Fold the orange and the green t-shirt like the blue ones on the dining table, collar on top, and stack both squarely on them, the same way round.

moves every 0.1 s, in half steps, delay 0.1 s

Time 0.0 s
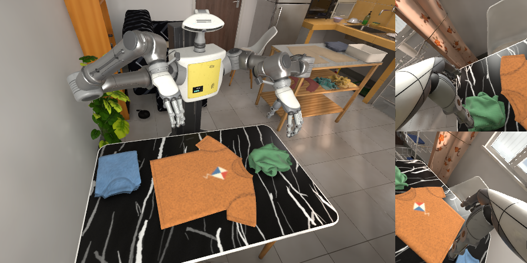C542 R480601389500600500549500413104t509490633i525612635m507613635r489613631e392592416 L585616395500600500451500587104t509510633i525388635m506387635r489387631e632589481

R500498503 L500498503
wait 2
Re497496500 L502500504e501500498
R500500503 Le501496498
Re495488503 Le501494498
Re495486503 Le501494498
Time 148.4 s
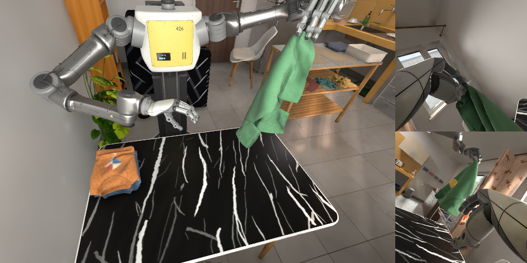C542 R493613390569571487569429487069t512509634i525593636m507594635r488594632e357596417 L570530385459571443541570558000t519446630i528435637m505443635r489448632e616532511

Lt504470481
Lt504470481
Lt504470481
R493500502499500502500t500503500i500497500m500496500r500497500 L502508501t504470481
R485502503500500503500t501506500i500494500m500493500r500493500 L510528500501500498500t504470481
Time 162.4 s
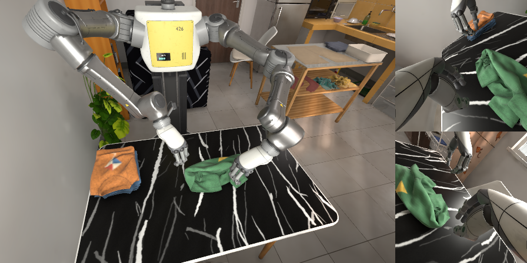C542 R486643371500600501569500428016t516534634i525567635m506567635r489568632e400533395 L547645354500600500594500533030t515472634i525426635m506426635r489426631e585573443

R546532494497514500500 L510512500
R548532495498516499500 L508512499
R549532496498516499500 L508512499
R549534496498516499500 L510512500
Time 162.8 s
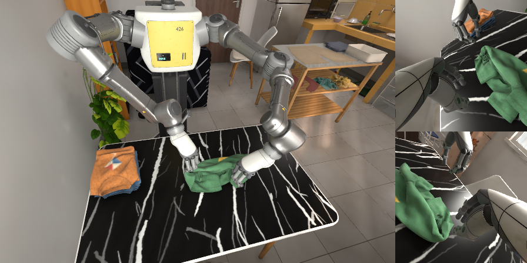C542 R497651369499600501560501420016t516534634i525567635m506567635r489568632e413540393 L549649353500600500594500533030t515472634i525426635m506426635r489426631e584575442

R549534496498516499500e566540502 L509512502
R547532497497514500500 L509512502
R544530497497514500500 L508510499
R527518499 L504506501
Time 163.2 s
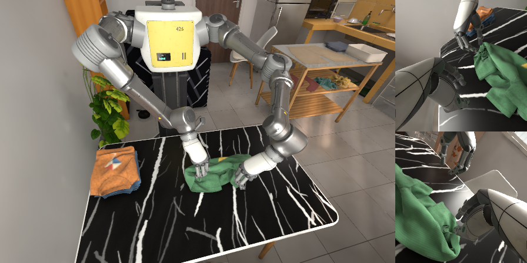C542 R508658368499600500551501414016t516534634i525567635m506567635r489567632e426547393 L552652353500600500594500533030t515472634i525426635m506426635r489426631e583577442

R507504501
hold
hold
hold
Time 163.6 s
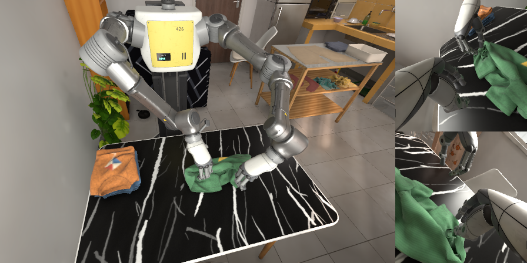C542 R510660367499600500549500413016t516534634i525567635m506567635r489567632e430551394 L552653353500600500594500533030t515472634i525426635m506426635r489426631e582578442

hold
R497498500 L496496502
R494498501
hold
hold
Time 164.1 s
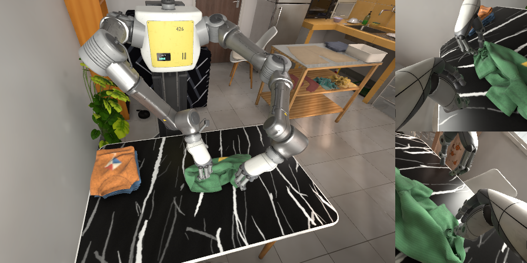C542 R510660367499600500549500413016t516534634i525567635m506567635r489567632e430551394 L552653353500600500594500533030t515472634i525426635m506426635r489426631e582578442

hold
R499508502
R497518500
R497522500
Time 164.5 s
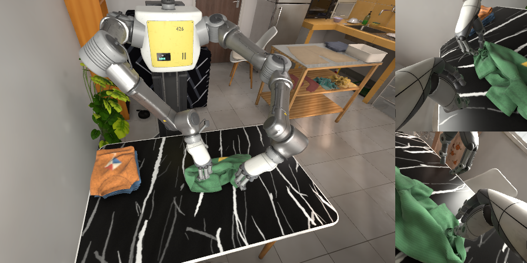C542 R510661367499600500549500413016t516534634i525567635m506567635r489567632e430551394 L552652353500600500594500533030t515472634i525426635m506426635r489426631e582578442

R497520500
R499520502501500498500
R499520502e507522501
R497520500
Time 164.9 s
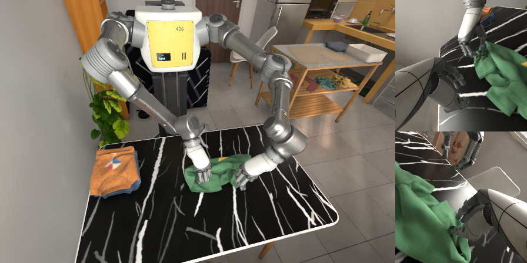C542 R510666367500600501549501413016t516534634i525567635m506567635r489567632e430556394 L552653353500600500594500533030t515472634i525426635m506426635r489426631e582578442

R497520500
R497520500
R497518500
R496512502
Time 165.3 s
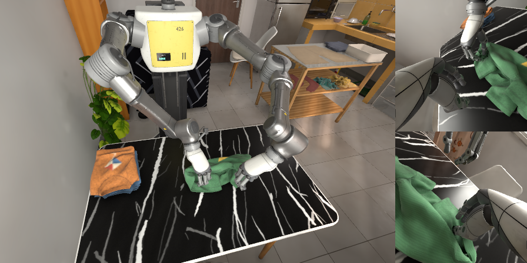C542 R510671367500600501549501413016t516534634i525567635m506567635r489567632e431560394 L552653353500600500594500533030t515472634i525426635m506426635r489426631e582578442

hold
hold
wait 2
Rt500503500i500499500m500498500r500498500
Rt501506500i500496500m500495500r500494500
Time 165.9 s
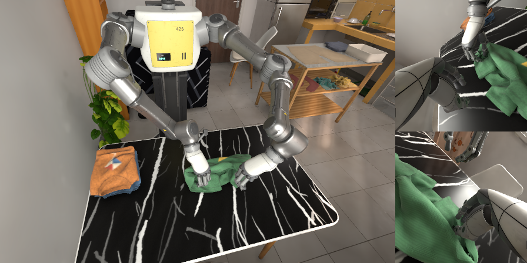C542 R510672367500600501549500413016t516535634i525567635m506567636r489567632e430562394 L552653353500600500594500533030t515472634i525426635m506426635r489426631e582578442

Ri500496500m500495500
Rt501505500i500495500m500494500r500494500
Rt501505500i500495500m500494500r500494500
Rt501505500i500495500m500494500r500494500
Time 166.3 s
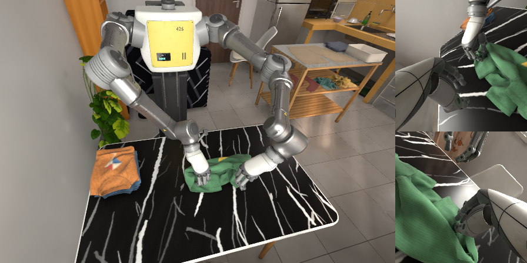C542 R510672367500600500549500413004t517541635i525562635m506560636r489560632e430562394 L552653353500600500594500533030t515472634i525426635m506426635r489426631e582578442

Rt501505500i500495500m500494500r500494499
Rt501505500i500495500m500494500r500494499
Rt501505500i500494500r500496500
Ri500496499m500498499
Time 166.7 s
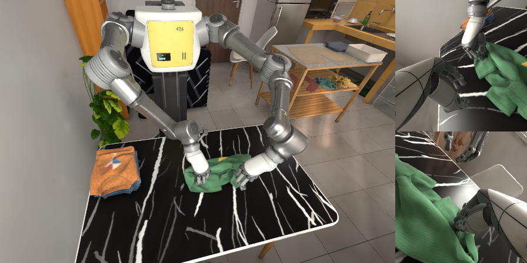C542 R510672367500600500549500413000t518545635i525557636m507553636r489552631e430562394 L552653353500600500594500533030t515472634i525426635m506426635r489426631e582578442

Rt502521492i497488495m499493496
Rt505538481i495480490m499488493
Rt507549471i493475486m499485491
Rt507546472
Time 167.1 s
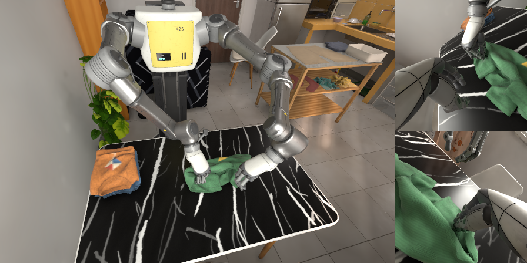C542 R510672367500600500549500413000t518550634i525556636m505546633r489551632e430562394 L552653353500600500594500533030t515472634i525426635m506426635r489426631e582578442

Rt506541474i492470485m500495497
Rt505538475i491470485
Rt505538475
Rt505538475
Rt505538475
R499496502t505538475
R499486502t505538475
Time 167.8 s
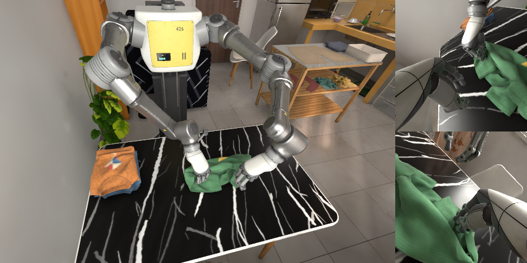C542 R510672367500600500549500413000t519555633i527559637m505540629r489551632e430562394 L552653353500600500594500533030t515472634i525426635m506426635r489426631e582578442

R499474502t505538475
R497470503t505538475
R493472505498502499500t505538475e501476498
R492472506t505538475e498474499
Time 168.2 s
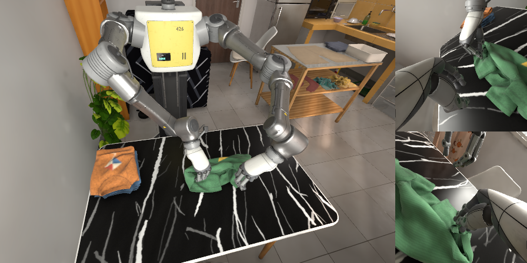C542 R510668367500600500549500413000t519555633i527559637m505540629r489551632e430559394 L552653353500600500594500533030t515472634i525426635m506426635r489426631e582578442

R491472511500500500500t505538475
R490474512t498492501i498496498m501515506r500504500
R488474511
R487474510
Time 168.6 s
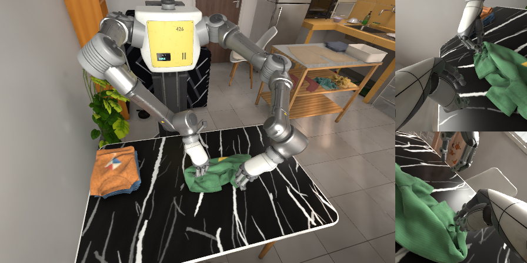C542 R508662369500600500548499412000t519551634i527558637m506546631r489553631e428553393 L552653353500600500594500533030t515472634i525426635m506426635r489426631e582578442

R488474511t503515493i496486495m500502501
R490472510t504522490i496483493m500499500
R490472510t503513494i497488495m500501501
R490474512t500501499i497494498m500505503
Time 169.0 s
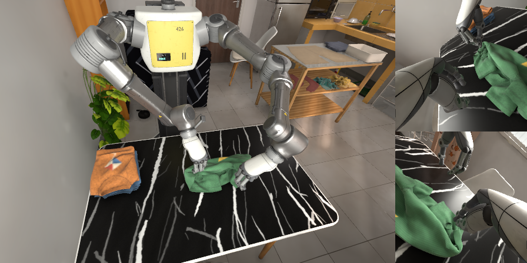C542 R506656371501600500548499412000t519552632i528557636m506548632r489555632e426548393 L552653353500600500594500533030t515472634i525426635m506426635r489426631e582578442

R491476511t499496500i497498499m500506503e500476503
R492484506e503484503
Re504498501
hold
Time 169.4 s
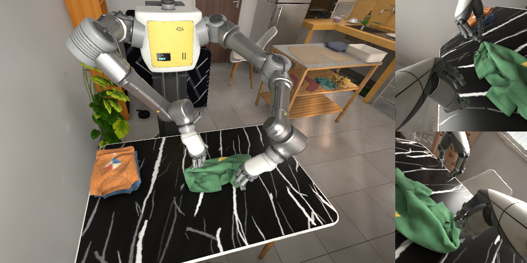C542 R505653372500600500548499412000t518549632i526558636m506549632r489555632e424544394 L552653353500600500594500533030t515472634i525426635m506426635r489426631e582578442

R499498502
R497496503500498500500 L495498503t500499500i500501500m500501500r500502500
R485488509498494499500t498491501i501504501m500512504r500507501 L489502504t500496500
R470482514497490497500t496477502i501517502m500526505r500516501 L482504506498502499500t501486497i499507499m500504499
R463478516497488497500t495469501i501525501m500527502r500526500 L478506508t500499500i500499500m501500500
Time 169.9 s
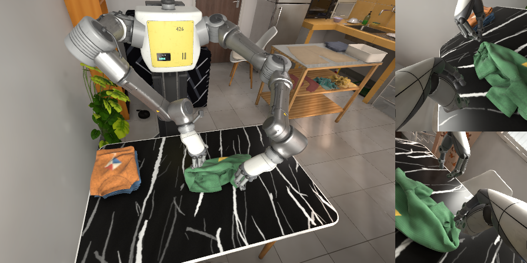C542 R504652373501600499550499413000t518547632i526559636m506553634r489557632e423543393 L551653353500600500594500533028t515471634i525427635m506427635r489427631e582578442

R463478516497486497500t496477500i499522500m500515499r500519499 L478506508500504500500i500499501m500501501
R466476516497486497500i498511498m500511498r500511499 L478506508i501498501m500500501
R466478516498486499500m500506500r500505499 L479506506500502500500
R466478516498486499500t500499500 L479508506500502500500
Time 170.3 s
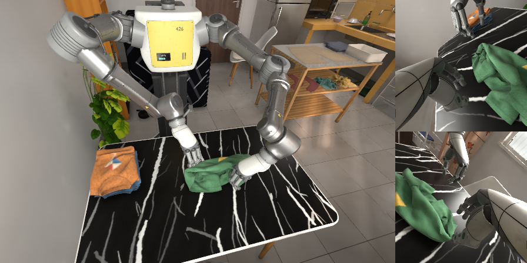C542 R496647376503600496558496419049t513517633i526584637m506580635r488582632e412540393 L547655354500600500595500531025t515469634i525428636m507428636r489428631e582579442

R463478516497486497500t500501500r500501500e455486504 L478508508500504500500t500501500
R463476516497486497500 L476506507
R466476516497486497500i500499500 L476506507499502502500e488502493
R467478515497486495500t500501501m501500500 L475510508499504502500
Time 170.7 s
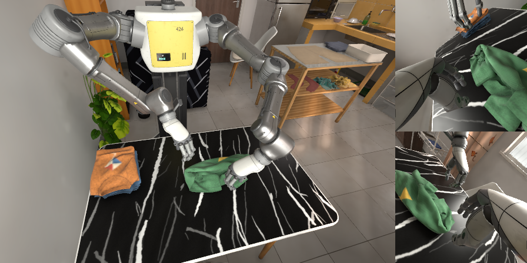C542 R489642379505600494566493426051t513517633i525585636m506584636r488584631e402537394 L543657355501600500596499529026t515470634i525428636m507428636r489428631e581580441

R470478514495486493500 L471514507498504499500
R470478514495484493500 L466520511498504499500
R470478514494484492500 L466520511500506500500
R470478514495484491500 L466520511500506500500
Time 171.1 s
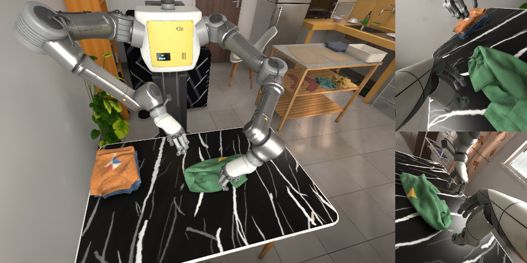C542 R483637382510599491574487434050t513518634i525584636m507584636r488584631e389537396 L536660356500600500597500526026t515470634i525428636m507428636r489428631e579582441

R471476513495482491500 L466520511500506500500
R471478513495482491500 L466520511
R474478513495484491500 L466522511500504500500
R476480514493484489500 L474526510500504500500
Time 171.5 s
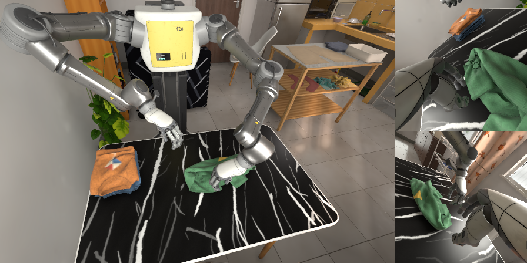C542 R477632384518598488581479445050t513518634i525584636m507584636r488584631e375539400 L529665358500600500598500522026t515470634i525428636m507428636r489428631e576585439

R477482512493484489500 L485530506
R480484512495486488500 L492534504499502502500
R483486512495488488500 L497536503
R489492507496492492500 L502522504
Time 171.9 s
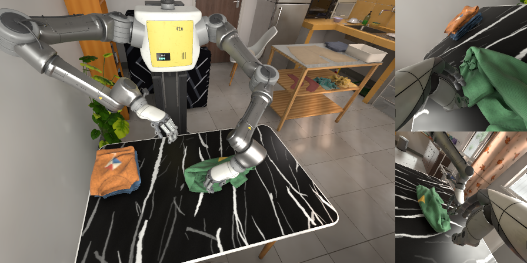C542 R472628387527595485584470456050t513518634i525584636m507584636r488584631e362544406 L525672359500600500598500520026t515470634i525428636m507428636r489428631e573590439

Le491500492
L503498503
hold
R500498503
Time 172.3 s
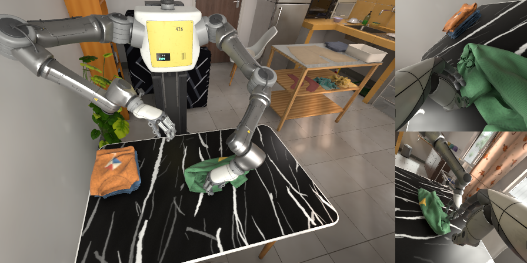C542 R471628387531594485585466459050t513518634i525584636m507584636r488584631e357548408 L525675359500600500598500520026t515470634i525428636m507428636r489428631e571591438

hold
hold
R502498504 L502498504
hold
hold
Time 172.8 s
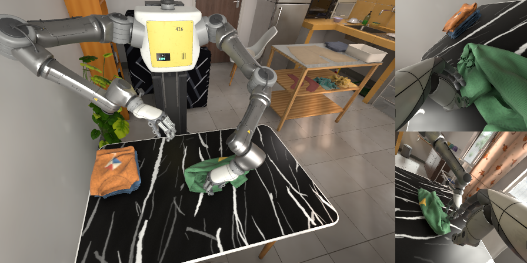C542 R471628387531594485585466459050t513518634i525584636m507584636r488584631e357548408 L525675359500600500598500520026t515470634i525428636m507428636r489428631e572591438

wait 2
L500500503
L500504503
L500504503
L500502503
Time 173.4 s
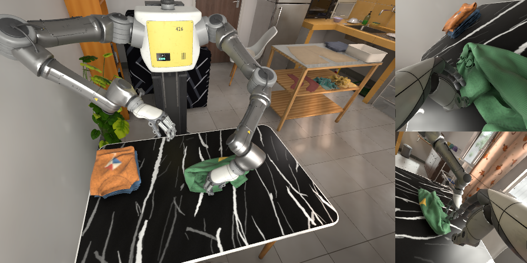C542 R471628388531594485585466459050t513518634i525584636m507584636r488584631e357547408 L525676359500600500598500520026t515470634i525428636m507428636r489428631e571591438

L500504503
hold
hold
hold
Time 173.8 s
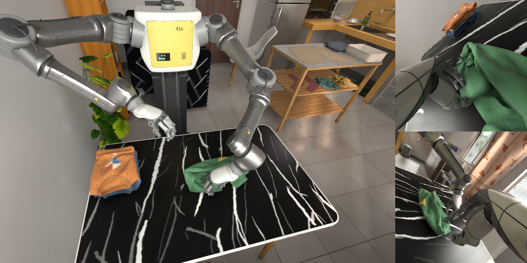C542 R471627388531594485585466459050t513518634i525584636m507584636r488584631e357548408 L525676359500600500598500520025t515470634i525429635m507429636r489428631e571592438

hold
Lm500499499
hold
Li499499500
hold
Lm500500501
hold
Lt500497500i500503500m500502500r500504500
Lt501496500i501504500m500505500r500505500
Lt501496500i500504500r500505500
Lt501496500i500505500m500504500r500505500
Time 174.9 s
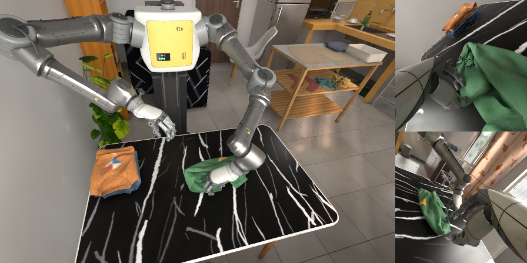C542 R471628388531594485585466459050t513518634i525584636m507584636r488584631e357548408 L525676359500600500598500520022t515468634i525430635m507430635r489431632e571592438

Li500505500m500505500r500505500
Lt501497500i500505500r500506500
Lt501496500i500505500m500505500r500506500
Li500505500m500505500r500506500
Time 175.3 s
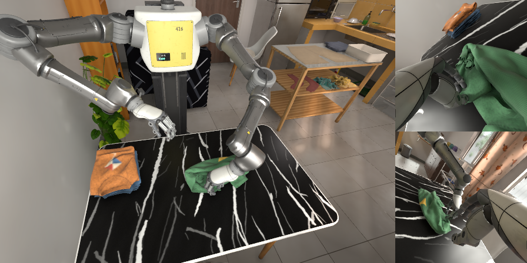C542 R471628388531594485585466459050t513518634i525584636m507584636r488584631e357548408 L525676359500600500598500520012t516464634i525435636m507436635r489438632e571592438

Lt501496500i500506500m500505500r500506500
Lt501496500i500506500m500505500r500506500
Lt501496500i500506500m500505500r500505500
Lt501496500i500507499m500505500
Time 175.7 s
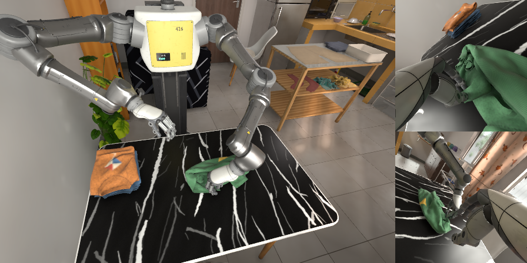C542 R471628388531594485585466459050t513518634i525584636m507584636r488584631e357548408 L525676359500600500598500520002t517460634i525441636m507442635r489446632e571592438

Lt501495500i500506498m500506500
Lt501494500
Lt501489497i498507498m499504498
Lt504470488i495517493m499509495
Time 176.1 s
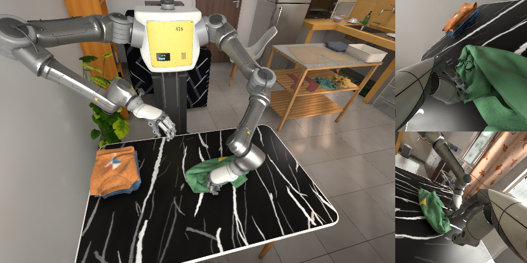C542 R471628388531594485585466459050t513518634i525584636m507584636r488584631e357548408 L525676359500600500598500520000t517460636i526446636m507446637r489448632e571591438

Lt506456476i492525488m498514492
Lt507453472i493529484m499515491
Lt507453472i495529484
Lt507455473
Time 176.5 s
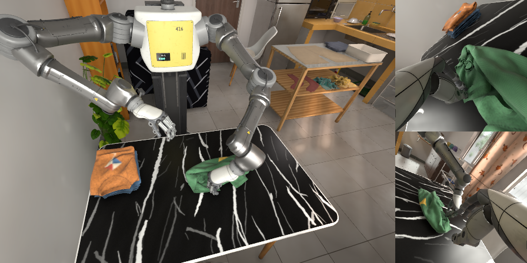C542 R471628388531594485585466459050t513518634i525584636m507584636r488584631e357548408 L525676359500600500598500520000t517457635i525447635m508447636r489448632e571592438

Lt506456473i492526485
Lt506456473
Lt506456474
Lt506457474
L500504503t506457474
Lt506457474
Lt506457474
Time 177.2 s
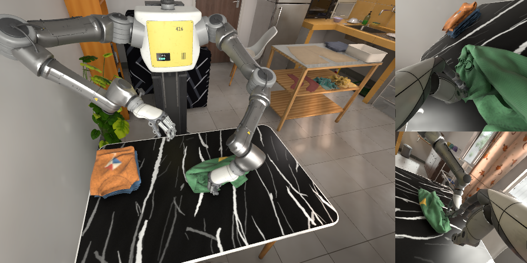C542 R471628388531594485585466459050t513518634i525584636m507584636r488584631e357547408 L525677359500600500598500520000t518455634i525446636m505449635r489448632e571592438

Lt506457474
Lt506457474
Lt506457474
Lt506457474
Lt506457474
Lt506457474
Lt506457474
Lt506457474
L500490503t506457474
L502476504t506457474
L503464505t506457474
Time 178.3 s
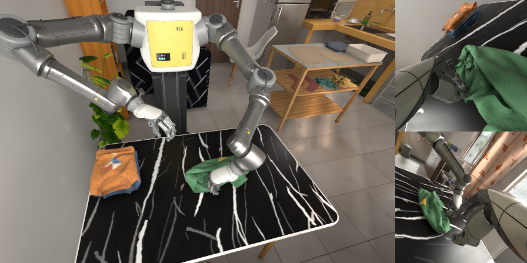C542 R471628388531594485585466459050t513518634i525584636m507584636r488584631e357548408 L525676359500600500598500520000t518455634i526446636m505449635r489448632e571591438

L503458505t506457474
L506456505t506457474
L506458505t506457474
L506458505t506457474
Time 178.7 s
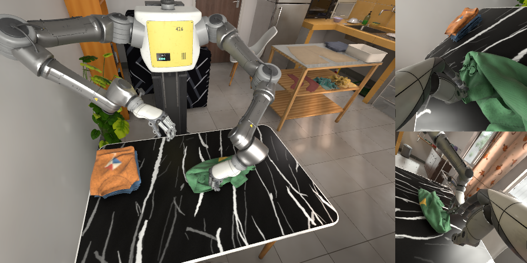C542 R471627388531594485585466459050t513518634i525584636m507584636r488584631e357547408 L526668359500600500598500520000t518455634i526446636m505449634r489448632e576587439

L508458506t506457474e511472499
L509458505t506457474
L509458505t506457474
L508456506t506457474
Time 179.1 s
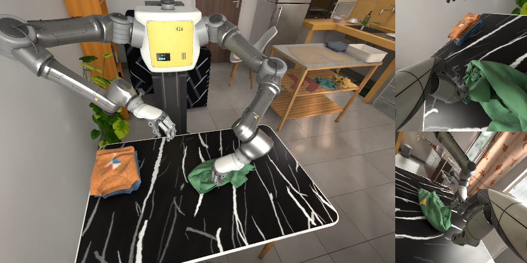C542 R471628388531594485585466459050t513518634i525584636m507584636r488584631e357547408 L528659360500600499598500520000t518455634i526446636m505449634r489448632e580581440

L508458506t506457474
L506468505t506458474i491527485
L503484503t506458474
Lt506458474
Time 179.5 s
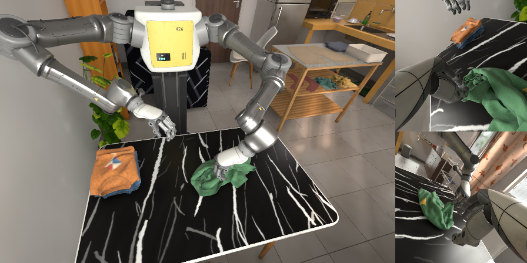C542 R471628388531594485585466459050t513518634i525584636m507584636r488584631e357548408 L529651360500600499598500520000t518455634i526446636m505449634r489448632e583576442

Lt506458474
L500498503t506458474
L500498503t506458474
Lt506458474
Lt506458474
